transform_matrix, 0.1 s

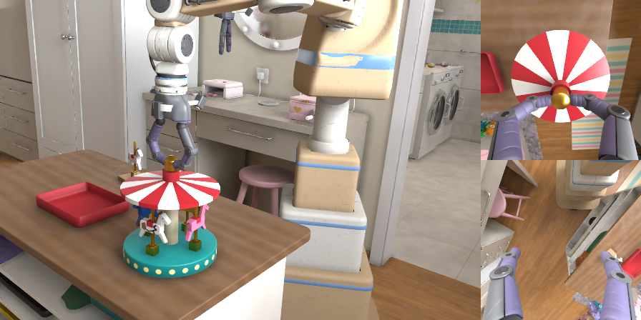R 364 -186 1093, 0 0 -100, 0 100 0, 126, tips 0 -74 146, 0 74 147. L 344 526 901, 0 1 -100, -85 52 0, 20, tips 0 18 129, 0 -18 130. Base. Camera 113 1317 1177, 11 -95 -30, -99 -13 5
right matrix: -1.000 0.000 -0.002 0.364 0.000 1.000 0.000 -0.186 0.002 0.000 -1.000 1.093; gripper: 0.126; thumb: 0.000 -0.074 0.146; index: 0.000 0.074 0.147
left matrix: -0.523 -0.852 0.001 0.344 -0.852 0.523 0.006 0.526 -0.006 0.003 -1.000 0.901; gripper: 0.020; thumb: 0.000 0.018 0.129; index: 0.000 -0.018 0.130
base: 0.000 0.000 0.000

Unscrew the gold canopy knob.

right matrix: -1.000 0.000 -0.003 0.364 0.000 1.000 0.001 -0.186 0.003 0.001 -1.000 1.093
left matrix: -0.062 -0.998 -0.003 0.343 -0.998 0.062 0.005 0.524 -0.005 0.003 -1.000 0.900; gripper: 0.005; thumb: 0.000 0.004 0.122; index: 0.000 0.005 0.116
